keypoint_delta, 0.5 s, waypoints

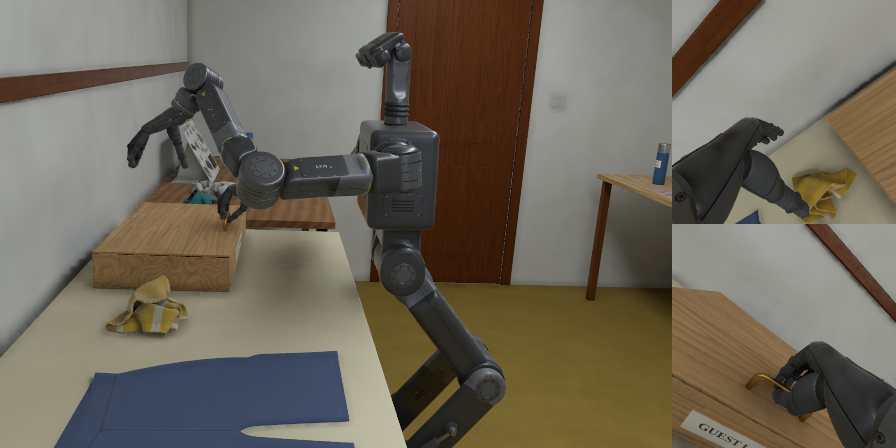R -307 487 2000, -46 89 -3, -88 -46 -6, 7, tips 15 35 125, 21 56 126, 4 57 125, -13 57 122, -27 54 109. L -407 268 1604, 0 100 0, 100 0 7, 96, tips 15 12 123, 21 -106 124, 4 -106 125, -13 -107 122, -28 -104 102. Base. Camera 1447, 1 24 97, 100 -5 0

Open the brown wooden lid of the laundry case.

R492466500502500500513508501t503529487i500483493m500493497r501496498l500499500 L500500500
